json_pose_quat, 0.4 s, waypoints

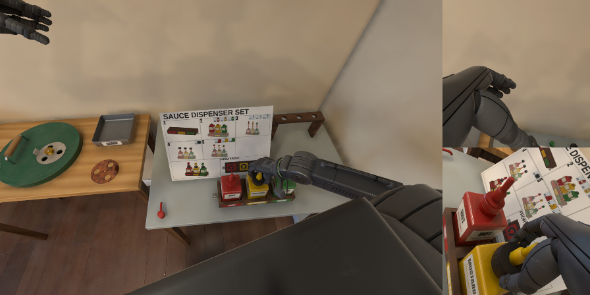R 346 -249 145, -1 1 -100, 88 48 -1, 40, tips 9 13 104, 21 64 105, 6 66 105, -8 33 51, -18 33 46. L 561 141 611, 7 -81 -59, -99 -11 2, 81, tips 13 10 103, 18 -89 104, 3 -89 105, -11 -90 102, -24 -88 86. Base. Head -20 56. Camera 121 -27 767, 52 -19 -83, -34 -94 0
{"right": {"position": [0.346, -0.249, 0.145], "rotation": [0.007, -0.512, -0.859, 0.000], "gripper": 0.040, "thumb": [0.009, 0.013, 0.104], "index": [0.021, 0.064, 0.105], "middle": [0.006, 0.066, 0.105], "ring": [-0.008, 0.033, 0.051], "little": [-0.018, 0.033, 0.046]}, "left": {"position": [0.561, 0.141, 0.611], "rotation": [0.312, 0.666, -0.591, 0.332], "gripper": 0.081, "thumb": [0.013, 0.010, 0.103], "index": [0.018, -0.089, 0.104], "middle": [0.003, -0.089, 0.105], "ring": [-0.011, -0.090, 0.102], "little": [-0.024, -0.088, 0.086]}, "base": [0.000, 0.000, 0.000], "head": [-0.349, 0.976]}

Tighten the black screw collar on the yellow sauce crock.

{"right": {"position": [0.345, -0.252, 0.145], "rotation": [0.000, -0.755, -0.655, -0.002], "gripper": 0.025, "thumb": [0.016, 0.032, 0.100], "index": [0.019, 0.055, 0.104], "middle": [0.005, 0.056, 0.103], "ring": [-0.008, 0.034, 0.048], "little": [-0.018, 0.035, 0.043]}, "left": {"position": [0.561, 0.143, 0.611], "rotation": [0.312, 0.666, -0.591, 0.333]}, "base": [0.000, 0.000, 0.001], "head": [-0.337, 0.973]}
